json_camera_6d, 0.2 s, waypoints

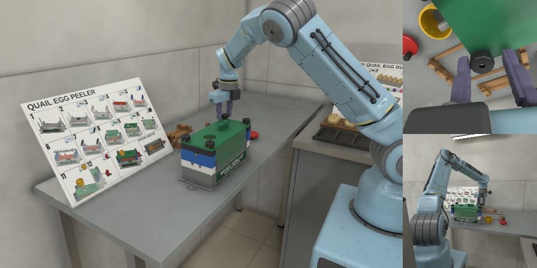R 95 -74 1029, 1 92 39, -78 24 -57, 36. Base. Camera 474, 0 -93 -38
{"arm": {"position": [0.095, -0.074, 1.029], "rotation": [0.623, 0.299, -0.723, -0.783, 0.244, -0.573], "gripper": 0.036}, "base": [0.000, 0.000, 0.000]}

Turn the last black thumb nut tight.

{"arm": {"position": [0.091, -0.076, 1.034], "rotation": [0.917, 0.152, -0.369, -0.399, 0.354, -0.846], "gripper": 0.036}, "base": [0.000, 0.000, 0.000]}
